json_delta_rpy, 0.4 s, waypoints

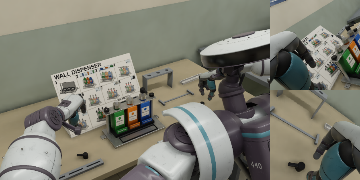R 605 -295 864, 0 -2 -100, 100 2 0, 18, tips 21 31 153, 23 85 155, 9 54 93. L 510 391 1013, 40 -30 -87, -69 53 -50, 27, tips 22 -25 153, 22 -91 155, 8 -54 92. Base. Camera -383 575 1671, 77 -36 -52, -43 -90 -2

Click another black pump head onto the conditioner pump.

{"right": {"position": {"x": -1.1, "y": 18.9, "z": -36.7}, "rotation": {"roll": 0.5, "pitch": 0.1, "yaw": 0.0}, "thumb": {"thumb_x": 0.3, "thumb_y": -0.1, "thumb_z": 0.0}, "index": {"index_x": 0.0, "index_y": 0.3, "index_z": -0.1}, "middle": {"middle_x": 0.0, "middle_y": 0.1, "middle_z": 0.2}}, "left": {"position": {"x": 0.4, "y": 0.2, "z": -0.3}, "thumb": {"thumb_x": 0.4, "thumb_y": 0.1, "thumb_z": 0.0}, "index": {"index_x": -0.1, "index_y": 0.3, "index_z": -0.1}, "middle": {"middle_x": 0.0, "middle_y": -0.1, "middle_z": 0.1}}, "base": {"forward": 0.2, "left": 0.0, "turn_left": 0.0}}
